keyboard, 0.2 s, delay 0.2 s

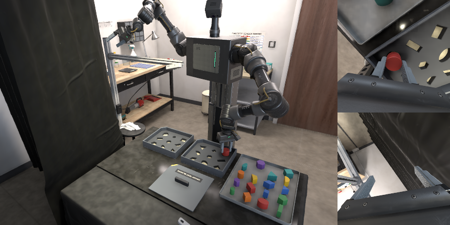R -380 158 1455, -86 50 7, -31 -41 -86, 110. L 317 759 1038, 0 100 0, -98 0 -19, 40. Base. Camera 815, -2 43 90, 100 4 0

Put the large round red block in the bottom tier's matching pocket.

L> f8 x10
